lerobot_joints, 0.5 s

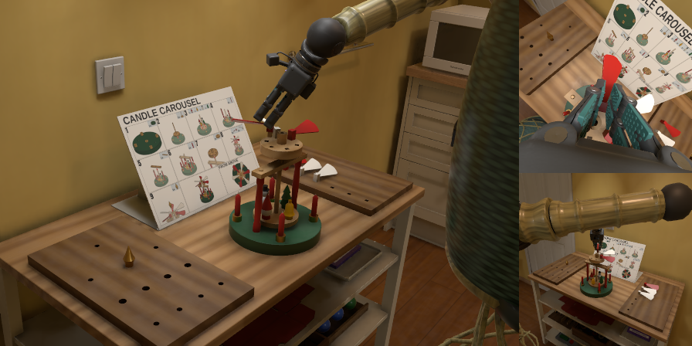R joints 123 71 42 131 60 51 -123, 648 -321 306, 51 11 -85, 23 -97 1, 13. Torso joints 827. Base. Camera 143 893 752, 36 -84 -41, -91 -41 6
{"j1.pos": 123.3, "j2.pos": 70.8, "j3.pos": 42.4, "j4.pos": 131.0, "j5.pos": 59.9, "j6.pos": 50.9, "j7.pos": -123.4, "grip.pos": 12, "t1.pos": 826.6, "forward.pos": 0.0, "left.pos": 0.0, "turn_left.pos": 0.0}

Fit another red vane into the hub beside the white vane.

{"j1.pos": 122.9, "j2.pos": 71.1, "j3.pos": 42.7, "j4.pos": 131.0, "j5.pos": 59.7, "j6.pos": 51.0, "j7.pos": -123.5, "grip.pos": 0, "t1.pos": 826.4, "forward.pos": 0.0, "left.pos": 0.0, "turn_left.pos": 0.0}
